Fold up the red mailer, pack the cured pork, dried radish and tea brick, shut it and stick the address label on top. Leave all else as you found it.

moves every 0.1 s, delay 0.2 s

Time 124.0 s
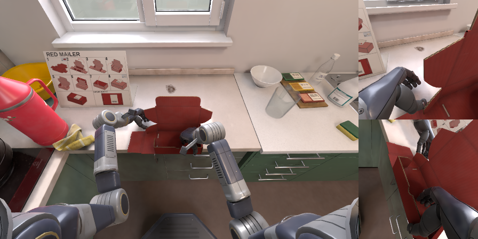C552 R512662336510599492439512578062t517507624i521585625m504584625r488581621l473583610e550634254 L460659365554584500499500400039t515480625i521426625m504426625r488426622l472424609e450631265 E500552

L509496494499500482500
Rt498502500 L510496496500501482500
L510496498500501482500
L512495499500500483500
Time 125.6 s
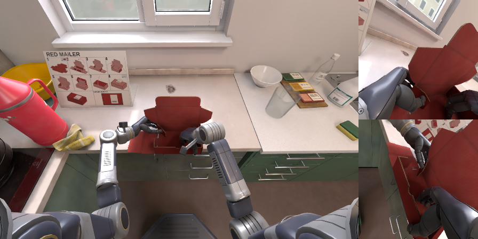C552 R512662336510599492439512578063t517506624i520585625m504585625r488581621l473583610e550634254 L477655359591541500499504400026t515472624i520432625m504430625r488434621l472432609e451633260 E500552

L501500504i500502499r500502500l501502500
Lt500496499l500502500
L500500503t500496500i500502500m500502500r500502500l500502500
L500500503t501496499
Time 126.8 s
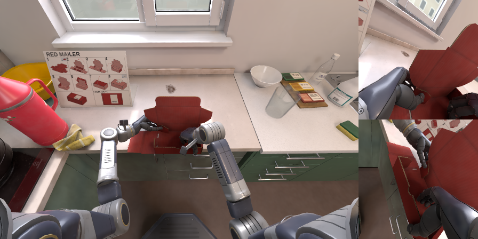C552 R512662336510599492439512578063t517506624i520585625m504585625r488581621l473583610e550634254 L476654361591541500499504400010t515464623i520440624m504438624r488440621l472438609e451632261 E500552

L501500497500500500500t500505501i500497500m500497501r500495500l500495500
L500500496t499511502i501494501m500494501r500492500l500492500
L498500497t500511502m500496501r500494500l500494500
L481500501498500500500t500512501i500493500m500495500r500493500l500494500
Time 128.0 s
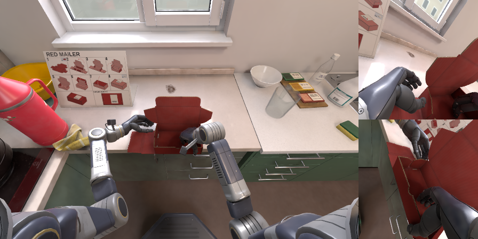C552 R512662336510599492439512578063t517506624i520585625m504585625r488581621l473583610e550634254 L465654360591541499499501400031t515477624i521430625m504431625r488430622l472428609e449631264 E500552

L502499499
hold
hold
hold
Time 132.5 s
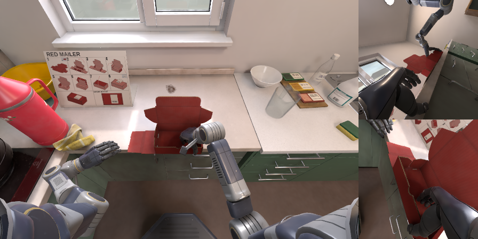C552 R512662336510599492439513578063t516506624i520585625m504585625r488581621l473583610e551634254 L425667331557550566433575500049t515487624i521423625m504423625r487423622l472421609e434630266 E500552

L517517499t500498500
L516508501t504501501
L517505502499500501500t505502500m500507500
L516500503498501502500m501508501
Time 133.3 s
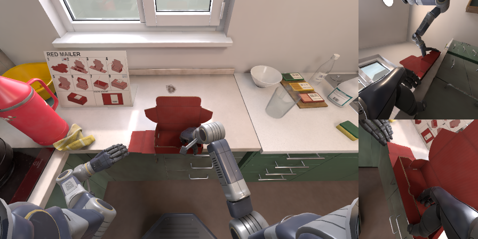C552 R512662336511599492439513578063t516506624i519585625m504585625r488581621l473583610e551634254 L435669331557551564433574501040t515484624i522428625m503430624r488423622l472421609e441632261 E500552

L515469509489512506500t496493500i499491501m502492503
L518472511489512505500t494495500i499490501m502491503
L522476513488511502500t493495500i498489501m502491503
Rt499501500 L525480512487511499500t497498500i498491501m501494502
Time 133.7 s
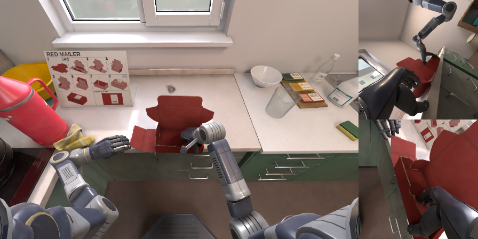C552 R513662337511599492439513579063t516507624i518586625m504585625r488581621l473583610e551634254 L440657334562564545428569501043t516484624i522426625m504426625r488423622l472421609e441631264 E500552

L525481510487511498500t501500500m500498500e496495513
L525483509487510498500t502501500i500498500e495495512
L527488508488510499500m499502499
L530493508490510499500i500499500
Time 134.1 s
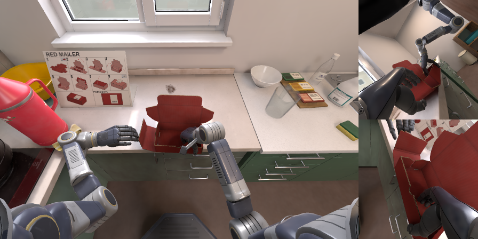C552 R512662336511599492439513578063t516506624i518585625m504585625r488581621l473583610e550634254 L450649337569569521429571498047t515482624i520420626m505421626r488423622l472421609e439629270 E500552

L531497508492508499500t500501500i501500500
L530500506494506498500i500501500
L530504504i500502500
L525506503500500498500i500502500
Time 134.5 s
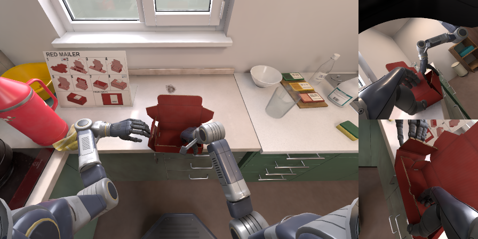C552 R512662336511599492439513578063t516506624i518585625m504585625r488581621l473583610e550634254 L463647340572569502431572498047t515483624i521420626m504423626r488423622l472421609e440627275 E500552

L513503501i500503500
L504501500
Li500501500
Li500501500
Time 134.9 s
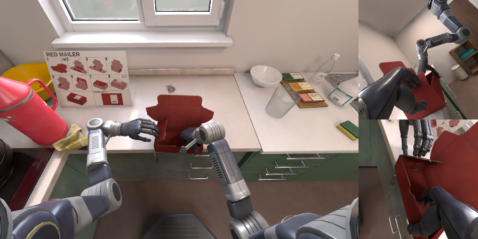C552 R512662336511599493439513579063t516506624i518585625m504585625r488581621l473583610e550634254 L470648340574568502432574499045t515483624i521423626m504423626r488423622l472421609e443628274 E500552

L501501500500500502500m500501500r500501500l500501500
L508504503500501508500t500499500i500502500
L517508507500503515500t500498500i500503500m500502500r500502500l500502500
L517509507500503518500t500493499i500503499m499502499
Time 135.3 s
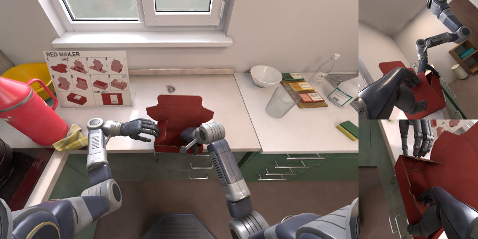C552 R512662336511599493439513579063t516506624i518585625m504585625r488581621l473583610e550634254 L471649341570571502429570499045t515483624i521423626m505424625r488423622l472421609e443628274 E500552

L513507504500501519500t501486498i500507499m500504499r500502500l500502500
L508504501500500519500t500494499i500502500m500502500r500505500l500505500
L506503500500500519500t500496499i500502500m500503500r500506500l500506500
L506504500500500519500t500496500r500506500l500506500
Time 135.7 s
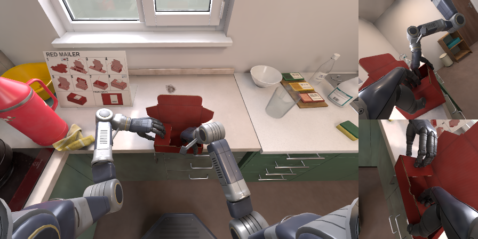C552 R512662336511599492439513578063t516506624i518585625m504585625r488581621l473583610e550634254 L475653343548588500412548501034t515476624i521428625m504427624r488426622l472424609e444628274 E500552

L506504500501500519500i500502500
L505505500501500519500
L503507499500500519500t500495499
L502508499500500518500t500494499i500501500m500502501l500501500
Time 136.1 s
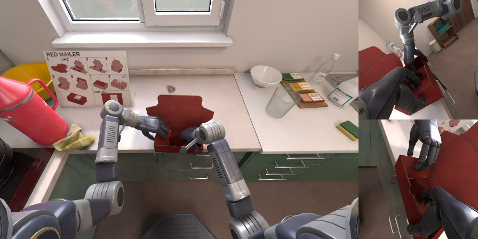C552 R512662336511599493439513579063t516506624i518585625m504585625r488581621l473583610e550634254 L476654343520598501402520501032t515476624i521430625m504428624r488432622l472430609e445628274 E500552

L502507500500500516500i500502500m500503500r500501500l500502500
L501505500500500513500
L499504500500500510500t500494499i500503500m500503500r500501500
L498504500499500508500t500493499r500502500l501501500
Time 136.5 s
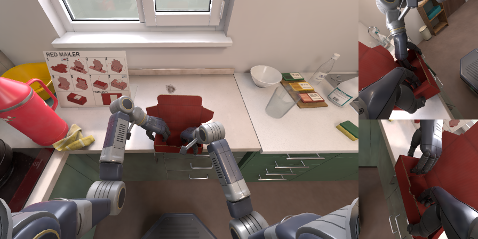C552 R512662336511599492439513578063t516506624i518585625m504585625r488581621l473583610e550634254 L476656343496600501400496501028t515474624i521431625m504430625r488433622l472432609e446627275 E500552

L498503500499500507500t500493499i500503500m500503500l501502500
L498502500500500505500t500492498i500504499m500503499r500502499l500502500
L497502499500500504500t500492498i500505499m500504499r500503499l500502500
Lt500492498i500506499m500504499l500502500
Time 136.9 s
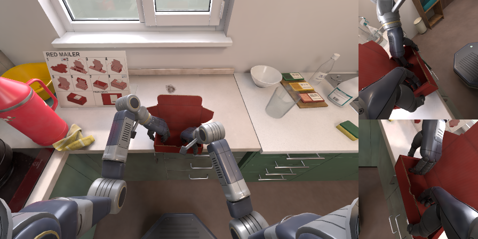C552 R512662336511599492439513578063t516506624i518585625m504585625r488581621l473583610e550634254 L475657343486599501401486501021t515469623i521434625m504433625r488434621l473434609e446627276 E500552

L498501500t500492498m500505499
L498501500500500501500t501490498i500507498
Lt501488497i500508498m500506499l500501500
Lt501487496m500507498
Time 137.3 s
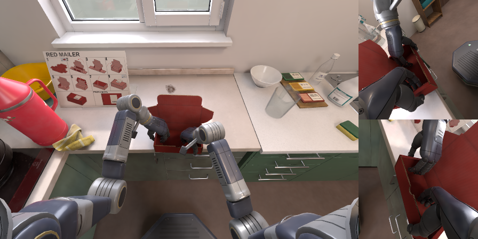C552 R512662336511599492439513578063t516507624i518585625m504585625r488581621l473583610e550634254 L474657343484599501401484502019t515468623i521435625m504433625r487435621l473436609e446627276 E500552

Lt501486496i499509498m500507498r500503500l500502500
L498502500499499500500t501484495i499510497m500508498
Lt501483495
Lt502482494i500511497m500509498r501504499
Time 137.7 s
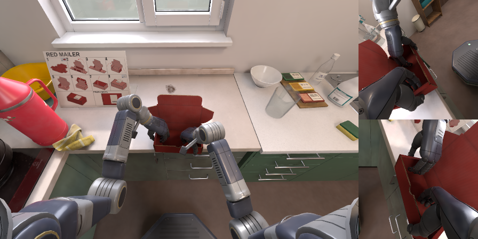C552 R512662336511599492439513578063t516507624i518586625m504585625r488581621l473583610e550634254 L474657343484599501401484501018t515468623i521436625m504434625r487436621l472437609e446627277 E500552

Lt502481493m500509497
Lt502480493i500512497
Lt502478492i499512496
L498500500
L498498500t502476490i499513495m501510496r500504499
Lt503475490i500515495m501511496l500502500
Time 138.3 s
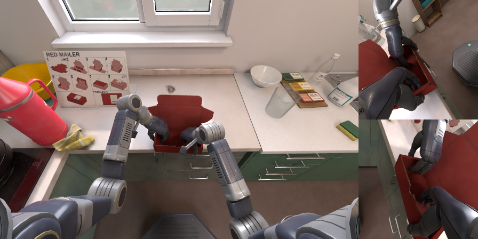C552 R512662336511599492439513578063t517507624i518585625m504585625r488581621l473583610e550634254 L474657343484599500401484501017t515467624i520437625m504434625r488437621l473438609e446627277 E500552

Lt503474490m501512496
Lt503474489i500515495r500504499
Lt503474488i499515494m500510496r500504499l500501500
Lt503474488i499513495m500508497l500502500
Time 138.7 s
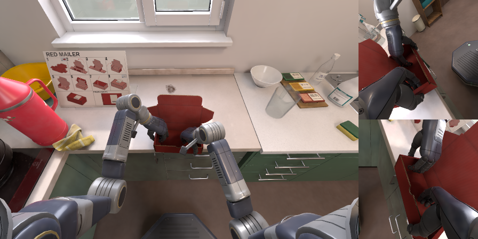C552 R512662336511599492439513579063t516506624i518585625m504585625r488581621l473583610e550634253 L473657343483599500401483501005t516462622i521442624m505441623r488440621l472440609e446627276 E500552

hold
Lt503472487i499514495m500508497r500502499
Lt504470485i499515494m500509496l500502500
Lt504469484i500516493m500510496r500503499
L502501500t504468483i500517493
L502504500t505467483m501510496l501503499
L502507499t505466482
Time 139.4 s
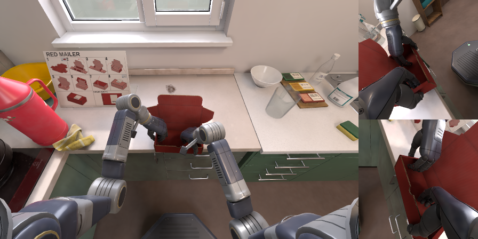C552 R512662336511599493439513579063t516506624i518585625m504585625r488581621l473583610e550634253 L473657343483599500401483501004t515462623i522443624m504442624r487441620l472443610e446627276 E500552

L502509499t505464480i499517492m501510495
L501512499
L501514499t505462478i498518491m500509496r501503500
L501515499
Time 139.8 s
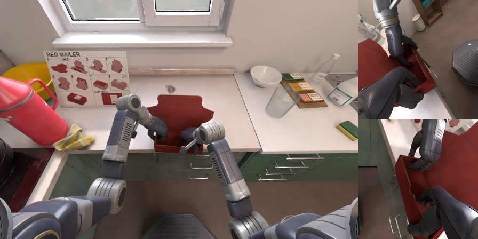C552 R512662336511599493439513579063t516507624i518586625m504585625r488581621l473583610e550634254 L474657344484599501401484501003t516462623i523444624m505443623r487442620l473444609e446627277 E500552

hold
hold
Lt505463479i496515493m500508497r500503499
L500513498498500499500t504467483i496512495m500506498r500502499
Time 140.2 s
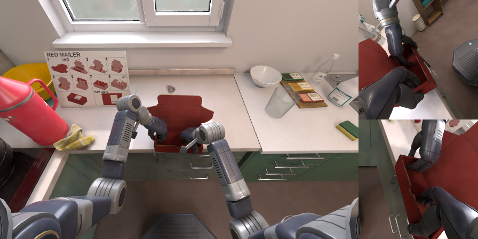C552 R512662337511599493439513579063t516507624i518586625m504585625r488581621l473583610e550634255 L474658344484599502401484501003t516463623i524446623m504444623r488443621l473445609e446627277 E500552

L500512499499500498500t503474489i498510497m500505499
L500511499499500498500t501490497i501504499m500502500r500501500
L500510499498500497500t501501500i502500500m501500500r500499500l500499500
L499509499498500497500t501501500i501498500m500498500r500498500l500498500
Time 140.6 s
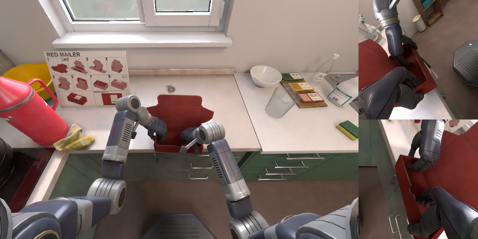C552 R512662337511599493439513579063t516507624i518586625m504585625r488581621l473583610e550634255 L474658344486599502401486501004t515464623i521445624m504444623r488443620l473445609e446627277 E500552

L499504499499500497500t501499499i501500499m500500499r500499500l500499500
L500500499500500497500t500500499i501499500m500499500r500499500l500499500
L500498499500500497500t500503500i501496500m500496500r500496500l500496500
L499498499500500497500t500508500i500489501m500490501r500492501l499488500
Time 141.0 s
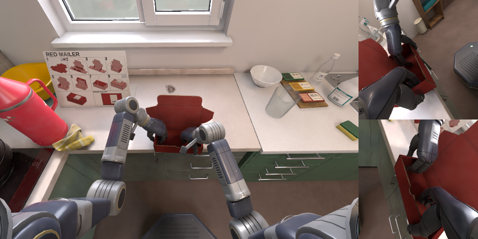C552 R512662336511599492439513578064t516506624i518585625m504585625r488581621l473583610e550634254 L474660343490599500401490501008t515466623i523444623m504443623r488442620l473443609e446627275 E500552

L499496500500500497500i499492501m500493501r500494501l500491500
L500486500t500506501i498493502m500494502r500494501l500491500
L499474500500500499500i498497501m500497501r500496500
L491470499
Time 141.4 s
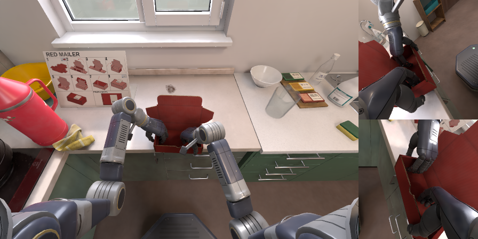C552 R512662336511599492439513578064t516506624i518585625m504585625r488581621l473583610e550634254 L473658343494600500400494501024t515473623i523434624m504434624r488435621l473433609e446627275 E500552

L483472499m500499500
L486488500
L495507500
L500517499
